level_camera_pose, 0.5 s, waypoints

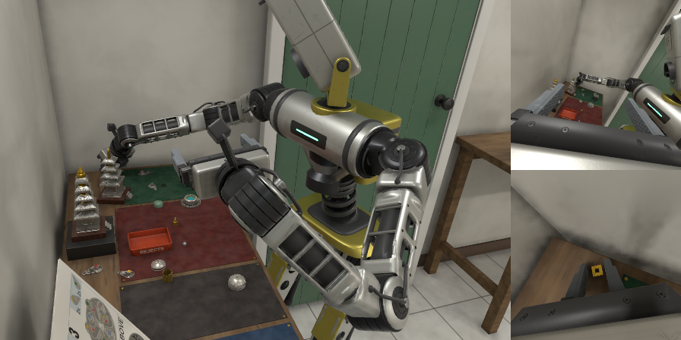R -480 727 1357, -51 77 38, 60 0 80, 30. L -56 309 661, -37 7 93, 92 -12 38, 110. Base. Camera 750, 3 46 89, 100 -6 0
R380682589449577538560500580030 L486577415463507593592488538110 B500500500

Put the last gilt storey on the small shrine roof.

R380684589449577538560500580030
